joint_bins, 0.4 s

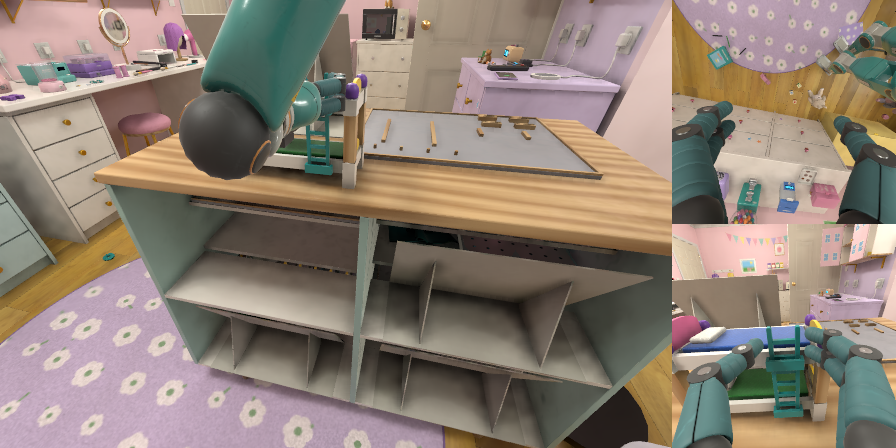R joints 98 41 -128 99 -142 114 62, 528 -378 974, 50 -87 0, -87 -50 0, 46, tips 0 -32 146, 12 31 146, -12 31 147. L joints 57 111 -32 123 -64 93 -104, 300 389 1097, 0 0 -100, -76 -65 0, 112, tips 0 66 145, 12 -64 147, -12 -64 147. Torso joints 485. Base. Head -46 35. Camera 170 -63 1058, 57 -59 -57, -72 -70 0

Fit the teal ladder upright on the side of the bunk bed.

161 100 107 150 180 131 161 93 128 128 128 128 128 128 128 128 128 128 128 128 128 128 128 129 228 128 128 128 128 128 128 128 128 128 128 128 128 128 128 128
